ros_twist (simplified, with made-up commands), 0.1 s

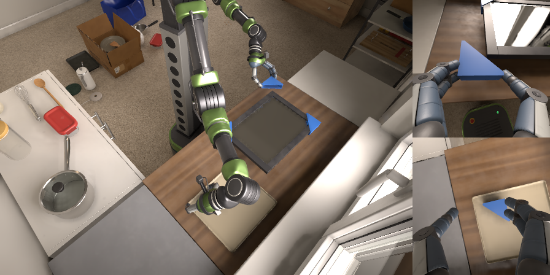R 436 -660 1024, -44 16 -88, 34 94 0, 83, tips 0 -51 145, 12 49 147, -12 49 147. L 353 36 963, 75 -24 -61, -31 -95 -1, 71, tips 0 44 145, 12 -45 147, -12 -44 147. Base. Camera 608 -881 1869, -30 44 -85, 83 56 0

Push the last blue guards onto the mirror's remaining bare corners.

right_twist: {linear: {x: 0.008, y: 0.072, z: -0.111}, angular: {x: 0.00, y: 0.00, z: 0.00}}
right_gripper: {position: 0.084}
right_thumb: {thumb_x: 0.000, thumb_y: 0.000, thumb_z: 0.000}
right_index: {index_x: 0.000, index_y: 0.000, index_z: 0.000}
right_middle: {middle_x: 0.000, middle_y: 0.000, middle_z: 0.000}
left_twist: {linear: {x: -0.004, y: 0.006, z: -0.012}, angular: {x: 0.00, y: 0.00, z: 0.00}}
left_gripper: {position: 0.056}
left_thumb: {thumb_x: 0.000, thumb_y: 0.000, thumb_z: 0.000}
left_index: {index_x: 0.000, index_y: 0.000, index_z: 0.000}
left_middle: {middle_x: 0.000, middle_y: 0.000, middle_z: 0.000}
cmd_vel: {linear: {x: 0.000, y: 0.000}, angular: {z: 0.00}}
